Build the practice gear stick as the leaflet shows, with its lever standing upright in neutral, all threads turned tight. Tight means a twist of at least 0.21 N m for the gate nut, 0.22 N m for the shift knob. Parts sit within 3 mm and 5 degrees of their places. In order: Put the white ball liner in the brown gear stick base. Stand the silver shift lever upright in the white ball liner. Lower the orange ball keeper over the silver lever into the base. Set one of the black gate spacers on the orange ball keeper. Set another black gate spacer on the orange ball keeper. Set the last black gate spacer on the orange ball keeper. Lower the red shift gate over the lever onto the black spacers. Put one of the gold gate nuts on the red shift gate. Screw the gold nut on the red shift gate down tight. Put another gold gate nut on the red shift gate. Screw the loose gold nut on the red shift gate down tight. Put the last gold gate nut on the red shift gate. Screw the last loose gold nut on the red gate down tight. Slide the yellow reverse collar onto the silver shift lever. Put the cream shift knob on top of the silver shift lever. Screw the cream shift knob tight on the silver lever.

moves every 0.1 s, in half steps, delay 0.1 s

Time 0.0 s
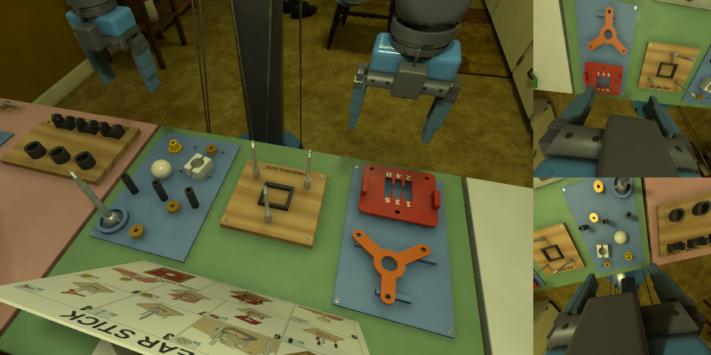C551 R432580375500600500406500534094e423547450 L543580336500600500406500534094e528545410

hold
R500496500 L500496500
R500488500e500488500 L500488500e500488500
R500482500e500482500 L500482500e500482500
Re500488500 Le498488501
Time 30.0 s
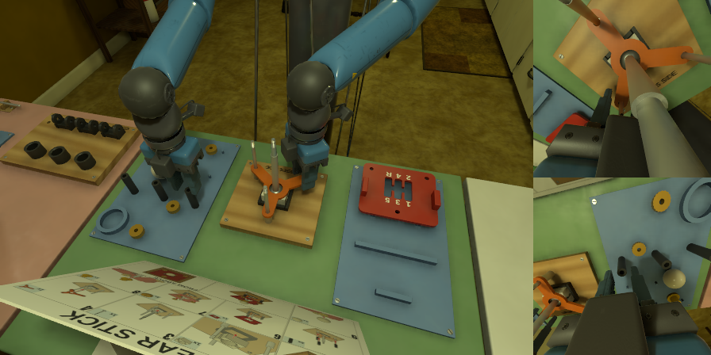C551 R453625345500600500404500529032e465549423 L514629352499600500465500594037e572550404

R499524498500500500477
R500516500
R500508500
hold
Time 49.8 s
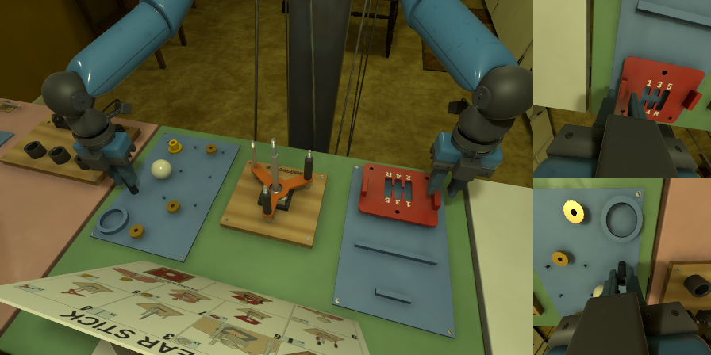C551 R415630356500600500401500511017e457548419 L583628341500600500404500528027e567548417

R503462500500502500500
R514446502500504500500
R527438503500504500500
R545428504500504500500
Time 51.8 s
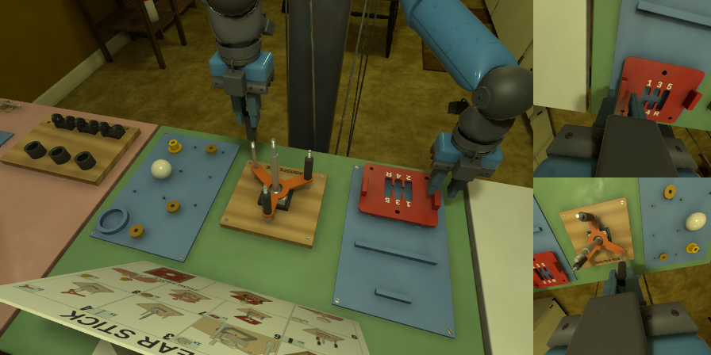C551 R488595362500600500404500529017e465549437 L583628341500600500404501528027e567548417

hold
R500500500
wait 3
R500504500
R500508500
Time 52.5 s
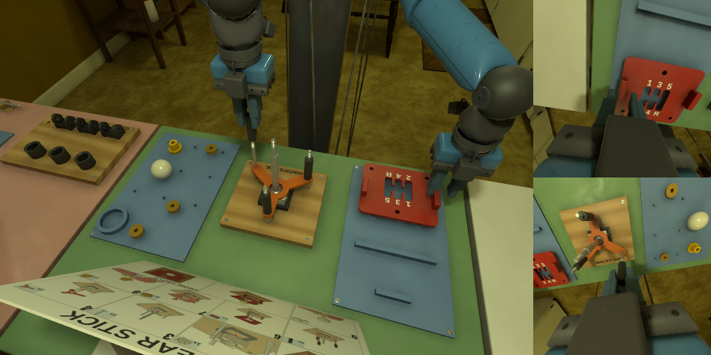C551 R488596362500600500404500529017e464549437 L583628341500600500404500528027e567548417

R500508500
R500508500
R500510500
R500510500
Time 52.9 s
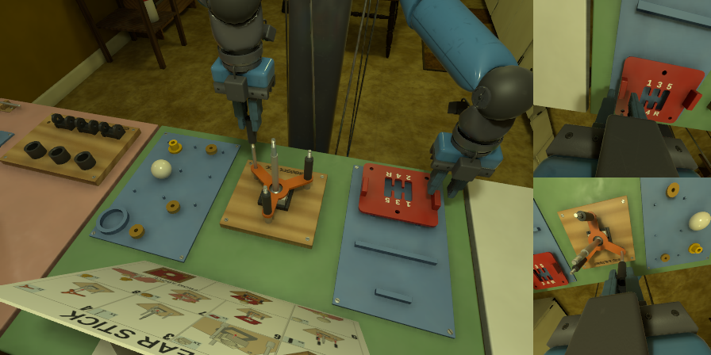C551 R488598362500600500404500529017e464549438 L583628341500600500404500528027e567548417

R500508500
R500508500
R500510500
R498510501
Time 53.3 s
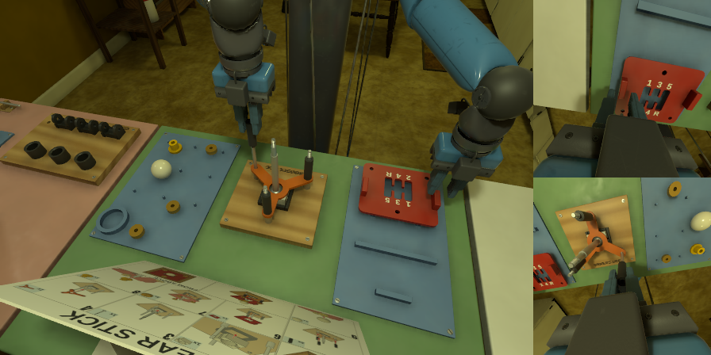C551 R488600362500600500404500529017e464549438 L583628341500600500404500528027e567548417

R498510501
R500508500
hold
hold
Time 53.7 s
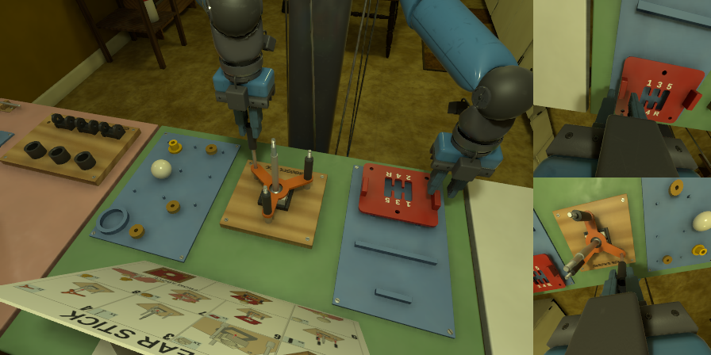C551 R488602362500600500404500529017e464549438 L583628341500600500404500528027e567548417

R500500500
hold
R500504500
R500524500
R500546500
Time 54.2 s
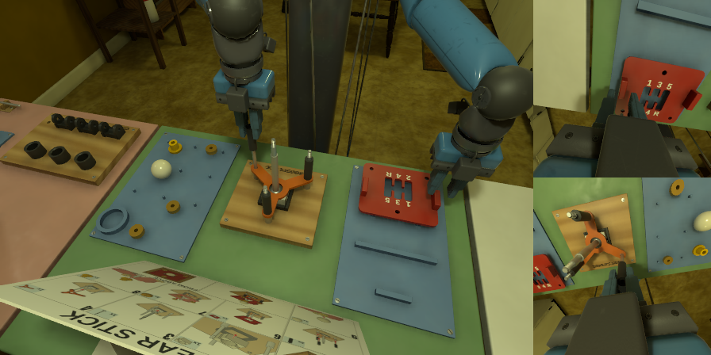C551 R488604362500600500404500529017e464549438 L583628341500600500404500528027e567548417

R500558500
R500558500500500500513
R500544500
R500526500
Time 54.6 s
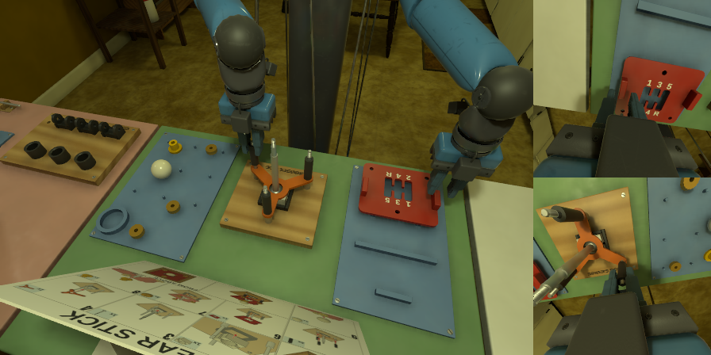C551 R488616362500600500404500529017e464549438 L583628341500600500404501528027e567548417

R500512500
hold
hold
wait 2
L500516500
